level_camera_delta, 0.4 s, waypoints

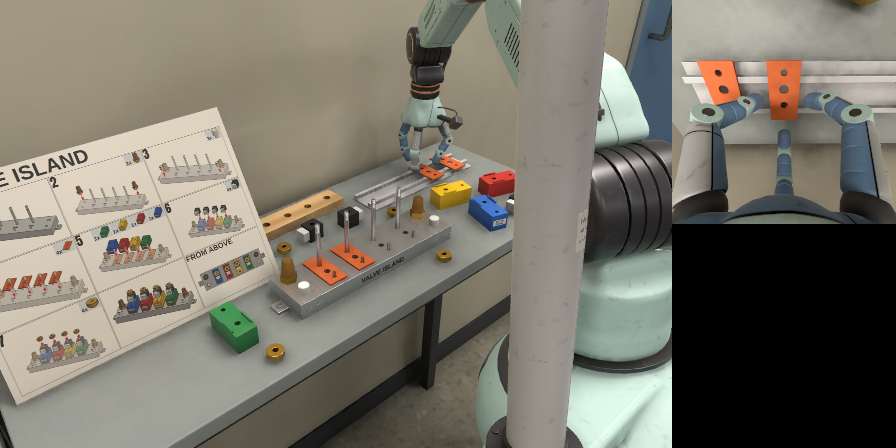R 172 549 1116, -1 100 0, -99 -1 -15, 54, tips 0 -35 147, 30 18 147, -30 18 147. Base. Camera 586, -2 54 84, 100 3 0

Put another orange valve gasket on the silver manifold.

R500515500500500500501t500500500i500500500m499500500 B500500500
